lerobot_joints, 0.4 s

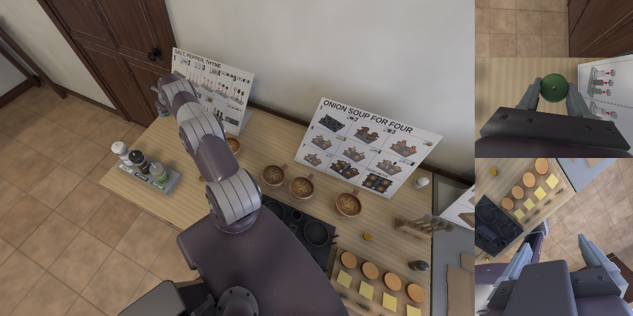R joints 39 -12 15 131 -1 44 -38, 239 -331 1174, 0 -1 -100, 0 -100 1, 94. L joints 84 75 9 44 -20 30 -140, 91 831 938, -13 42 -90, 95 31 1, 49. Torso joints 829. Base. Head 55 60. Camera -22 58 1688, 29 41 -87, 82 -57 0
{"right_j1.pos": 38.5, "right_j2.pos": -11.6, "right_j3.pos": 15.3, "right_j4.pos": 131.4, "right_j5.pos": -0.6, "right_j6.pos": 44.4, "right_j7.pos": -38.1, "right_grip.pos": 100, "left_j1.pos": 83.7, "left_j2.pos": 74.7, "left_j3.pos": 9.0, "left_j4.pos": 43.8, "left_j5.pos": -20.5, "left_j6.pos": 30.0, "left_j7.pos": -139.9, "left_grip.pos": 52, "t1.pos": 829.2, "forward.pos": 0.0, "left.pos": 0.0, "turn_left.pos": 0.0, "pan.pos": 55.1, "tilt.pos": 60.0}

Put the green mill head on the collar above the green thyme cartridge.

{"right_j1.pos": 38.5, "right_j2.pos": -11.6, "right_j3.pos": 15.3, "right_j4.pos": 131.4, "right_j5.pos": -0.5, "right_j6.pos": 44.5, "right_j7.pos": -38.1, "right_grip.pos": 100, "left_j1.pos": 84.3, "left_j2.pos": 49.7, "left_j3.pos": 21.1, "left_j4.pos": 64.6, "left_j5.pos": -31.6, "left_j6.pos": 26.4, "left_j7.pos": -120.2, "left_grip.pos": 39, "t1.pos": 829.1, "forward.pos": 0.0, "left.pos": -0.1, "turn_left.pos": 0.0, "pan.pos": 54.9, "tilt.pos": 59.9}
